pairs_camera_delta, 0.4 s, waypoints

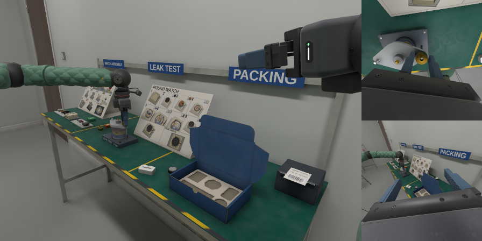R 148 -94 294, -19 -21 96, 97 -19 15, 110. L -272 7 998, 0 95 31, 45 28 -85, 36. Base. Camera 438, 1 -95 -31

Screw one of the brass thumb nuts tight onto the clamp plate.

R: position x=+0 y=+1 z=+0 rotation rx=+0.0 ry=+0.0 rz=-0.1 | L: position x=+0 y=+1 z=+1 rotation rx=+0.9 ry=-50.0 rz=-16.2 | base forward=+0 left=+0 turn_left=+0.0
